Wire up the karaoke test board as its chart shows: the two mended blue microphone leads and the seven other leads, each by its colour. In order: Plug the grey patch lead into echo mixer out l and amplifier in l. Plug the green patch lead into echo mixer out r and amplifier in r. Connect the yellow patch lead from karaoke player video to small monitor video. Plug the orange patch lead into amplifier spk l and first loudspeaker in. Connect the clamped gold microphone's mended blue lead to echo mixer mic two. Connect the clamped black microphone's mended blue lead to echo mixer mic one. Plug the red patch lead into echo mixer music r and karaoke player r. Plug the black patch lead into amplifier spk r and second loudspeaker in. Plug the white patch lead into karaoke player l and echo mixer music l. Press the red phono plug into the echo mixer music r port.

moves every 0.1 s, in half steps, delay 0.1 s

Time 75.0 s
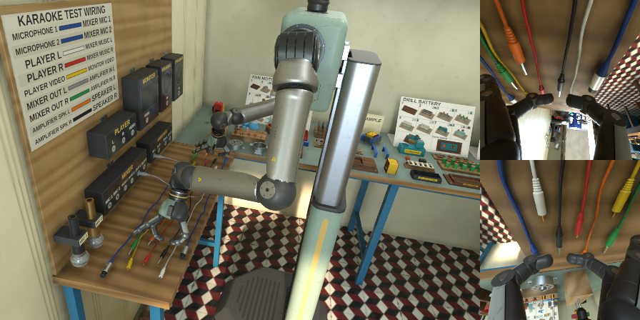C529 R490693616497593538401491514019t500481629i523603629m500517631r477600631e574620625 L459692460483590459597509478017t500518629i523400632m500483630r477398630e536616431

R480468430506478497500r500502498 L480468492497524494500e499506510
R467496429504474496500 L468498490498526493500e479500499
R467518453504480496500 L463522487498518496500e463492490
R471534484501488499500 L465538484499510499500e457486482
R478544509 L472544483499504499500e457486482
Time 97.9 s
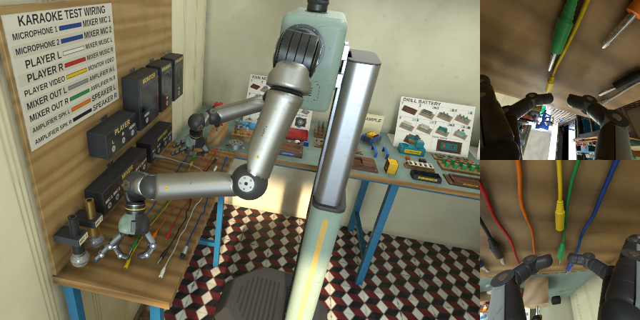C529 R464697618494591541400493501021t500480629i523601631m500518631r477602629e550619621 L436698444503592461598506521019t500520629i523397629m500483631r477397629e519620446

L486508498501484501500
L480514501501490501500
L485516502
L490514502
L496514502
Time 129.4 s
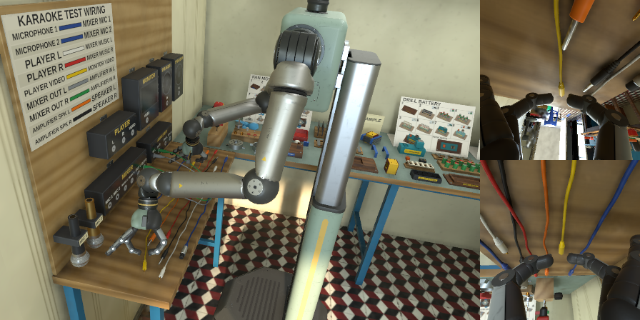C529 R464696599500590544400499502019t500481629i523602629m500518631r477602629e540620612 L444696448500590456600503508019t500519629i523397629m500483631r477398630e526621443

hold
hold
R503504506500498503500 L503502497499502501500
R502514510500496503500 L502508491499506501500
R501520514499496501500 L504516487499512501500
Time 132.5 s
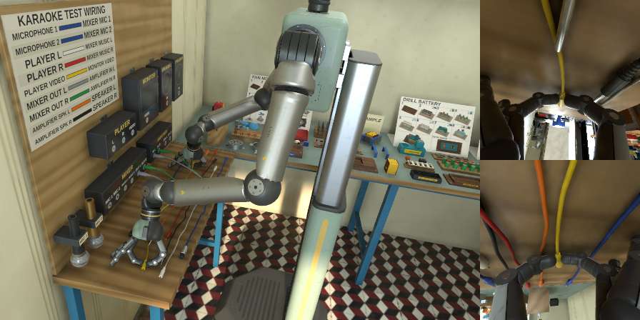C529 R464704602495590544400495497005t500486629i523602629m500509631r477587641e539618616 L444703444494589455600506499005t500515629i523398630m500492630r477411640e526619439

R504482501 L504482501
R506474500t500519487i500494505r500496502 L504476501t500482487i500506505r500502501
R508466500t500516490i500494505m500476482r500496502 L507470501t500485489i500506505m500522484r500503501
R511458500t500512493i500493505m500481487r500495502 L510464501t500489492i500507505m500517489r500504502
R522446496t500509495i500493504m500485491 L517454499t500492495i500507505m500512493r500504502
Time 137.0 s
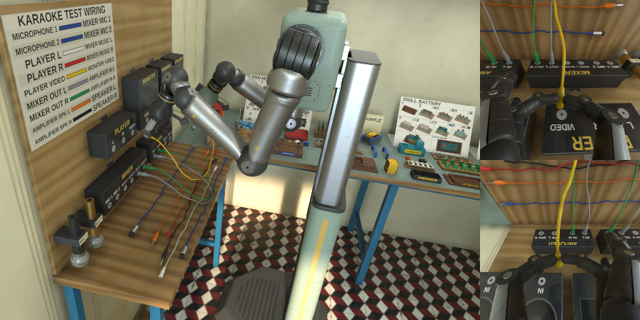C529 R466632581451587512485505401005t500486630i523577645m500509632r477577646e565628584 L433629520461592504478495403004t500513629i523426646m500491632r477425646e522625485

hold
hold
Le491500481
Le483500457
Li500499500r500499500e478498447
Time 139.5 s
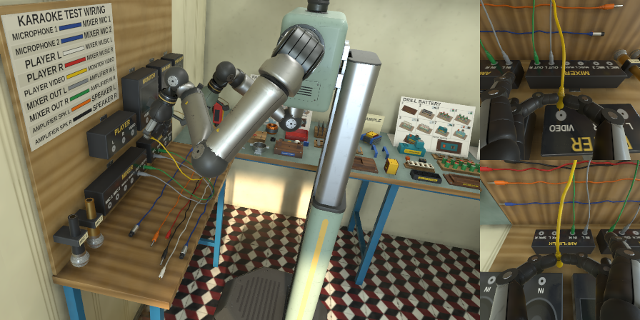C529 R466632581451587512485505401005t500486630i523577645m500509632r477577646e565628584 L433629520460592504478494403004t500513629i523423646m500491632r477423645e491608450

R496498502 L497500503 B498500500
R493498502 L493498502 B496500500
R493498502 L493496502 B494499500
R490498502 L490496502 B492499500
R486498506 L485496505 B490500500
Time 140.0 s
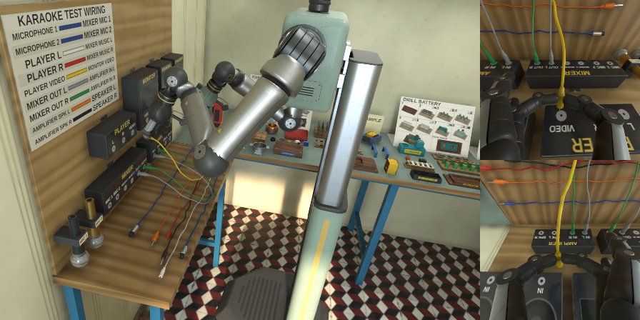C529 R465632581452587512485505401005t500486630i523577645m500509632r477577646e565628584 L433629520460592504478494403004t500513629i523423646m500491632r477423645e492608451

R480498506 L480498506 B489500500
R478498504 L479498505 B488499500
R476498505 L476498505 B487499500
R475498507 L475498507 B486499500
R473498505 L473496505e491500524 B485499500
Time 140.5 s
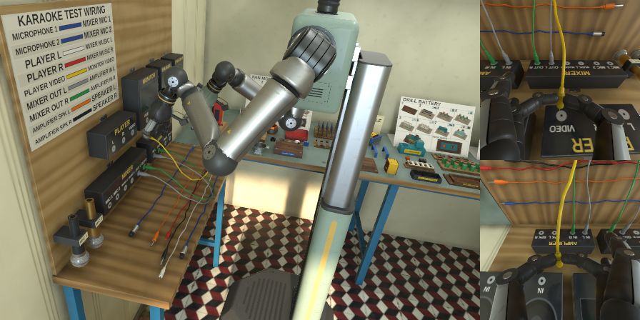C529 R465632581452587512485505401005t500486630i523577645m500509632r477577646e565627584 L433629520461592504478494403004t500513629i523423646m500491632r477423645e498609455

R473496505 L473496505e491498527 B484499500
R473498505 L472496507e494502530 B484499500
R471498505 L472498507e496502531 B485499500
R471498505 L471498505e496502531 B485499500
R472498507 L471498505e496500531 B484499500
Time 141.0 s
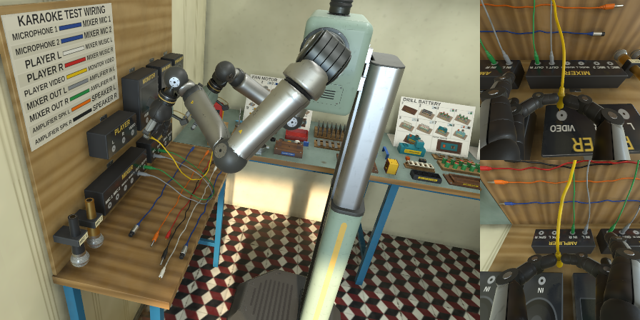C529 R465632581451587512485505401005t500486630i523577645m500509632r477577646e566626584 L433629520460592504478494403004t500513629i523423646m500491632r477423645e505609461

R473498505 L473498505e496500531 B485499500
R476496505 L476496505e494500530 B486499500
R478498504 L478498507e496500528 B487499500
R479500505 L478498504e497498527 B488499500
R482498505 L480496504e498496526 B489499500
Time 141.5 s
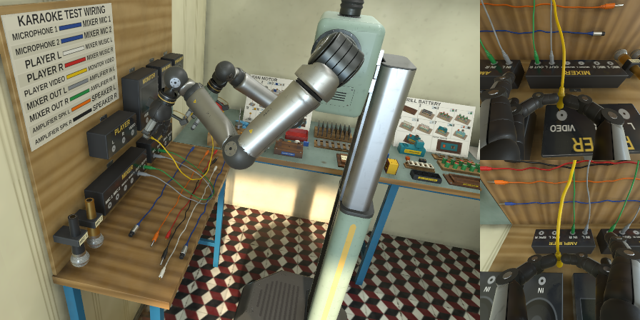C529 R465632581451587512485505401005t500486630i523577645m500509632r477577646e567624585 L433629520461592504478494403004t500513629i523423646m500491632r477423645e511609467

R485498505 L485498502e498498523 B490499500
R487496502 L489498503e497498519 B492500500
R492498500 L493496502 B495500500
R494498500 L494498500 B496500499
R496498502
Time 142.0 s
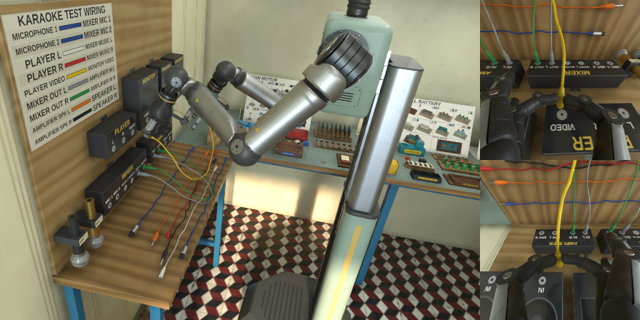C529 R466632581451587512485505401005t500486630i523577645m500509632r477577646e568623586 L433629520460592504478494403004t500513629i523423646m500491632r477423645e515609470

L501498501
hold
hold
hold
L503496500500500497500
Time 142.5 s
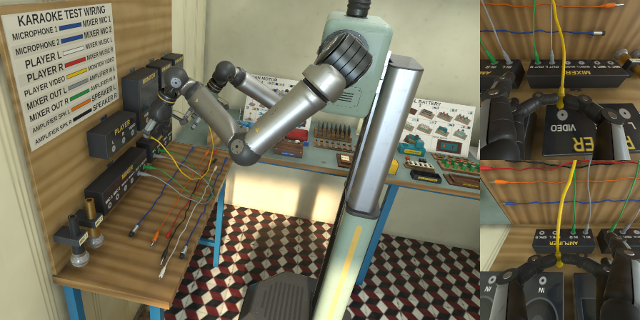C529 R465632582451587512485505401005t500486630i523577645m500509632r477577646e568622586 L433629520460592504477494403004t500513629i523423646m500491632r477423645e515609471

L501496499501498493500
L499496499501496487500
L499498499502496483500
L499496499501496482500
L500496497502496480500
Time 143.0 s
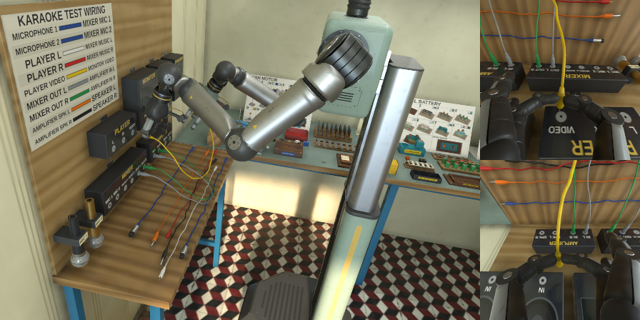C529 R465632582451587512485505401005t500486630i523577645m500509632r477577646e568622586 L433629520471595504479498402004t500513629i523423646m500491632r477423645e513606473

L499494499502496480500
L500496497501496482500
L500496497501496487500
L501496499501498493500e497494519
L501496499501500496500
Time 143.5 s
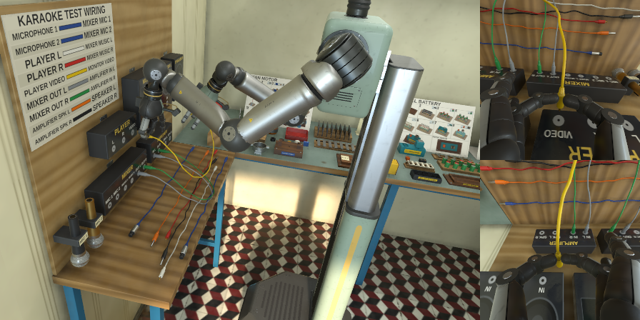C529 R465632582451587512485505401005t500486630i523577645m500509632r477577646e568622586 L432629520486599504483502401004t500513629i523423646m500491632r477423645e508602478

hold
hold
hold
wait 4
L494492500498502496500
L485490502498502493500e487482529
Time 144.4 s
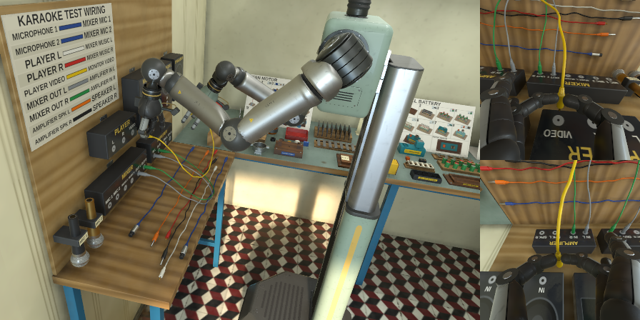C529 R465632582451587512485505401005t500486630i523577645m500509632r477577646e568622586 L432629520487599504483502402004t500513629i523423646m500491632r477423645e509601479

L479490505498502493500
L480494506498502496500
L486498503499502499500
L490500502500502500500
L493500499
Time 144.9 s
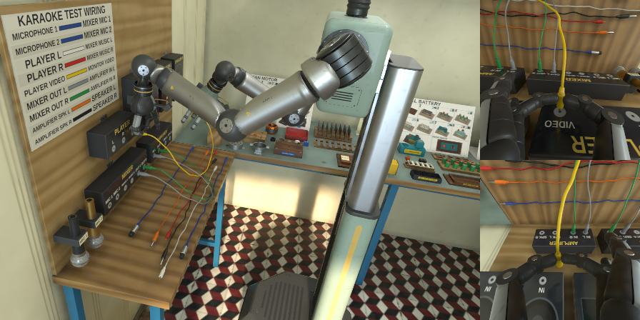C529 R465632582451587512485505401005t500486630i523577645m500509632r477577646e568622586 L427628521493600503481502402004t500513629i523423646m500491632r477423645e505597485

L494500500501502501500
Lt500490494m500517488
L496498502499504501500t500489493m500520486
Lt500487491m500522483r500499500
L496498502500504500500t500485490m500524481
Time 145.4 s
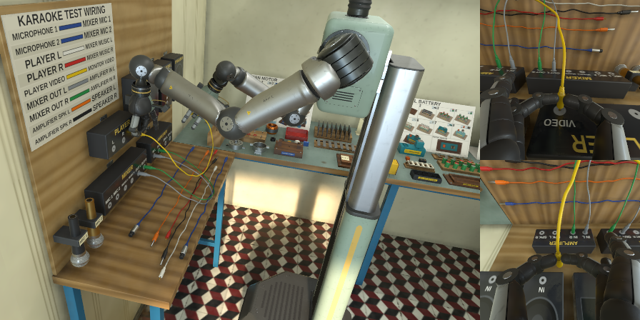C529 R466632581451586512485505401005t500486630i523577645m500509632r477577646e568622586 L425628521493600503478502402004t500513629i523423646m500491632r477423645e505596486

Lt500483488m500526478
Lt500482486m500528475
hold
Lm500528476
hold
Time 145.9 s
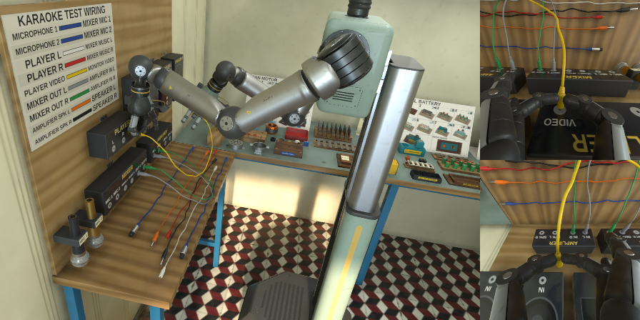C529 R466632581451587512485505401005t500486630i523577645m500509632r477577646e568622586 L425628521493600504477502403004t500514630i523423646m500491632r477422645e505596487

L496496502
L492496503500502500500
L492494503499504501500
L489494503500504503500
hold
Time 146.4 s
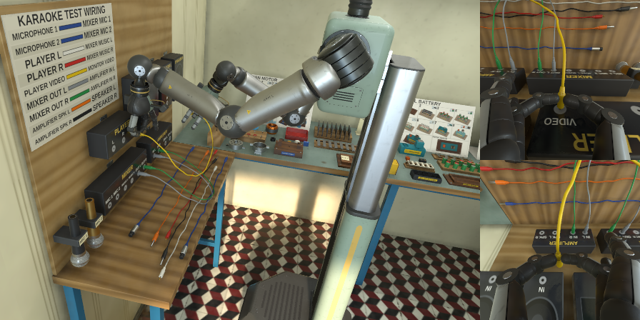C529 R466632581451586512485505401005t500486630i523577645m500509632r477577646e568622586 L425628521493600504475502403004t500514630i523423646m500492632r477422645e505595487

L489494503499504501500
L489494503499504501500
L489494503
L489494503500502503500
hold
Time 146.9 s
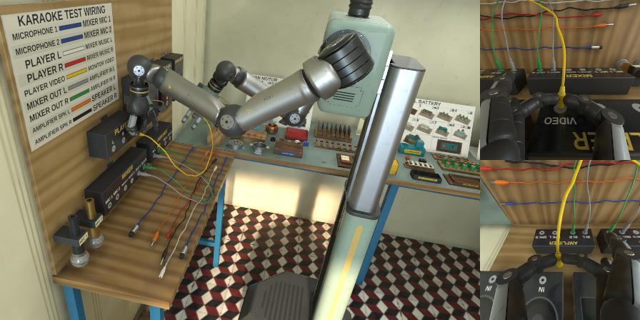C529 R466632581451586512485505401005t500486630i523577645m500509632r477577646e568622586 L424628521493600504473502404004t500514630i523423646m500492632r477422645e505595488

hold
hold
L490494505500502500500
L490494505500504500500
L492494506500506503500
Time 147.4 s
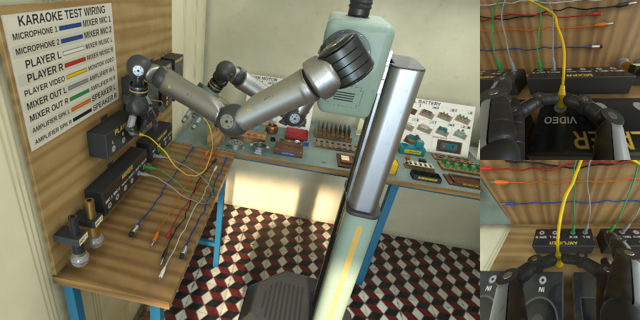C529 R466632581451586512485505401005t500486630i523577645m500509632r477577646e568622587 L424628521494600504471502404004t500514630i523423646m500492632r477422645e504595488

L492496506500506503500
L495494506499506501500
L495494506499506501500
L495494506501506501500
L496494507501508501500
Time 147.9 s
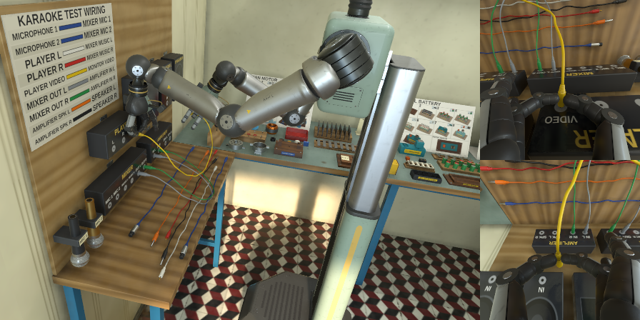C529 R466632581451586512485506401005t500486630i523577645m500509632r477577646e568622587 L424628521494600504467502406004t500514630i523423646m500492632r477422645e504595488

hold
hold
L499494504
L500496503t500485490m500522484
L504496501t500495497m500509495
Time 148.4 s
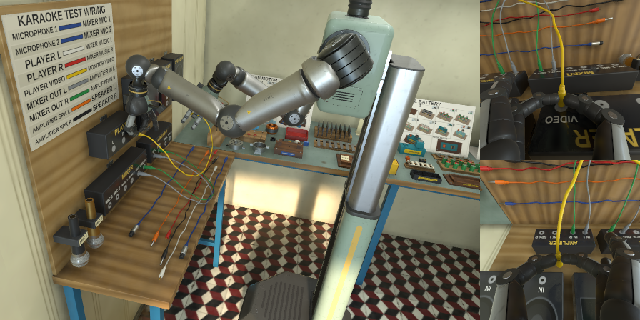C529 R465632581451587512485505401005t500486630i523577645m500509632r477577646e568622586 L424628521494600505465502406004t500514630i523423646m500492632r477422645e505595488

L506496500t500501500m500501500
Lm500499500
Lt500501500
Lt500501500m500498500
L504498498t500504500m500497500
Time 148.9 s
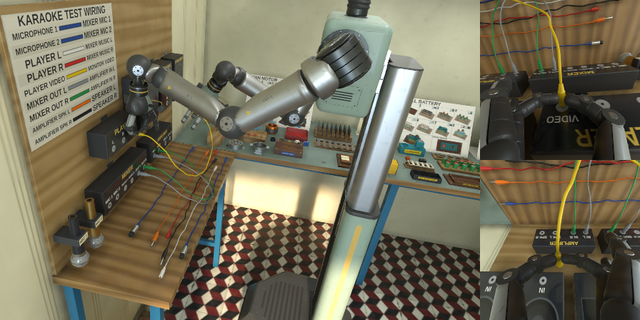C529 R465632582451587512485505401005t500486630i523577645m500509632r477577646e568622586 L424628521493600505464502407007t500515630i523423646m500491632r477422645e505596487

L504500498500498503500t500506499i500492496m500492499r500492496
L507500498500496508500t500505499i500486492r500486492
L507500498500496511500t500502499i500481488r500486492
L507500498502496513500i500485490r500487491
L508500500503494514500t500499500i500489492r500488491
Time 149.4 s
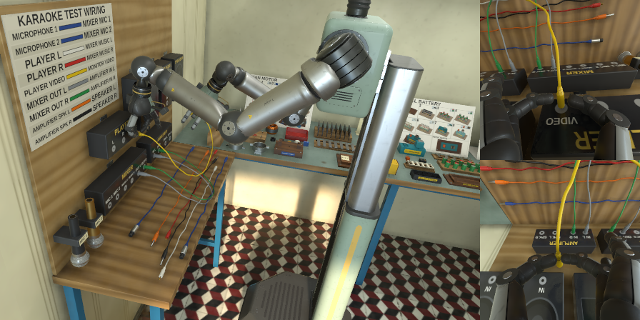C529 R465632582451587512485505401005t500486630i523577645m500509632r477577646e568622586 L424628521487599505467500406019t500520629i523407637m500483631r477409638e507599486

L508502500502494515500t500499500i500493495r500491493
L508502500501494514500r500494495
L506500500501494514500i500498498
L506500500502494515500i500499499
L508502500503494514500
